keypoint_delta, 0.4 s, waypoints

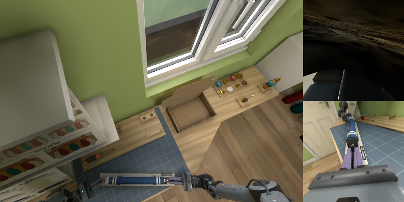R 122 948 -162, -98 22 0, 0 0 100, 10. L -306 943 -163, 85 21 49, -50 0 87, 10. Base. Head 0 69. Camera 987, 0 93 36, 100 0 0

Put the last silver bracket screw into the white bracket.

R501501499499500487500500517 L500502500505500491495500508 B500500500 E499500
